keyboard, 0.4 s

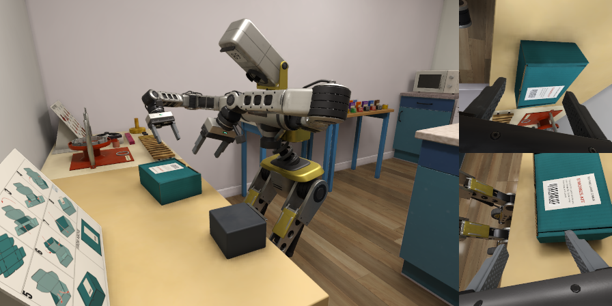R -266 273 1112, 42 79 -46, -73 0 -68, 80. L -82 263 873, -52 82 23, -77 -33 -55, 80. Base. Camera 432, 0 29 96, 100 2 0

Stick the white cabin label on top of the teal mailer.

R> a4 r3 w13
